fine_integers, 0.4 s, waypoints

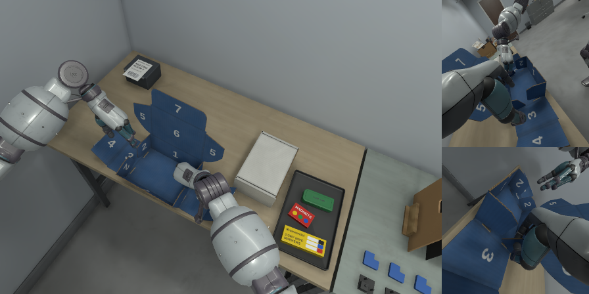R 704 0 45, 51 -1 -86, 6 100 2, 0, tips 23 45 132, 28 64 135, 9 57 77. L 668 266 137, 0 -14 -99, 2 99 -14, 54, tips 21 -7 153, 21 -109 155, 8 -54 93. Base. Camera 284 -232 987, 52 18 -84, 45 -89 8
70448,5,4526,907,26001,49,0,2342,4528,13217,2799,6370,13493,885,5659,7698,66804,26602,13741,336,31315,-2160,5366,2127,-722,15304,2121,-10851,15453,843,-5405,9325,0,0,0

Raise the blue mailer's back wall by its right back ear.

70075,-16,2947,833,24556,-14,0,2694,6396,12295,3162,4652,12279,882,5562,7884,66997,26619,13564,334,31333,-2156,5356,2135,-691,15304,2122,-10872,15453,844,-5407,9338,-7,1,4
